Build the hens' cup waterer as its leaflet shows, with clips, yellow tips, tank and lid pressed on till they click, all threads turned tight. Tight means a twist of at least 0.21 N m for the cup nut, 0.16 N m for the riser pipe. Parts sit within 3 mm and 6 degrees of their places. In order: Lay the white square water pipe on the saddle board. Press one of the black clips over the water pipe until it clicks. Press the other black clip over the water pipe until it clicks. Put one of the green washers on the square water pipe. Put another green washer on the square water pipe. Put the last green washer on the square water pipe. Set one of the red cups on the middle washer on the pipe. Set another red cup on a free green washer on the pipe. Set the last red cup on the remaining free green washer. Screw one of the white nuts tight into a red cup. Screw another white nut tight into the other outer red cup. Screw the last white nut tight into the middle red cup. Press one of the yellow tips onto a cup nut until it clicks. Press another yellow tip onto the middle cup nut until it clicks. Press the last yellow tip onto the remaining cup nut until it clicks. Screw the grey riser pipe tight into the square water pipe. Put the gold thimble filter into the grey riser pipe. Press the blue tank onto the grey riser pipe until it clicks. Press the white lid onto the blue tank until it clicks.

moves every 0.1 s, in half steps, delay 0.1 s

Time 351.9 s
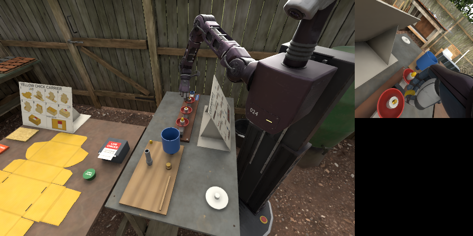C540 R512645468499600499492499400009t513527604i520547605m506551605r492536547l482535543e533541469

R503550500503488500500
R501528498
R500512497t500506498i499497499m499496498
Rr500500501
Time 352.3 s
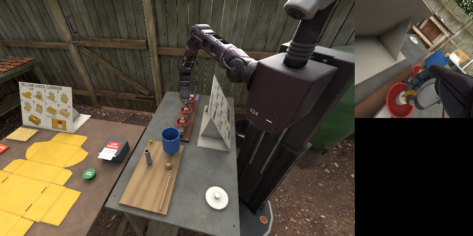C540 R513655468500600500500500400010t513527604i520547605m506551605r492536547l482535543e529551470

Rl500500501
R501498498500498500500t500507498r500499501
hold
R500498497500500500500
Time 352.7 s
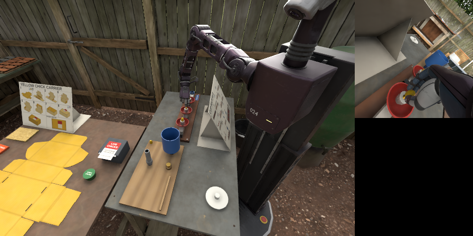C540 R513655468500600500500500400010t513526604i520547605m505550605r492535549l482535544e529551470

R500500497
R500502497
R500506497
hold
hold
